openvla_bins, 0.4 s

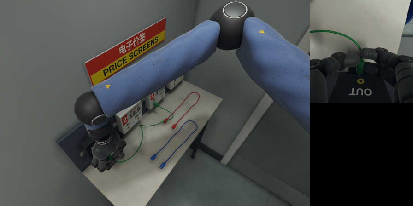R -178 237 738, -2 65 76, -65 57 -51, 4, tips 0 -16 158, 15 7 159, -15 15 160. Camera 1597, 0 -67 -75

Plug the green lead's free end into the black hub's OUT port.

125 128 130 127 124 122 0 128 128 128 128 128 128 128 128 128
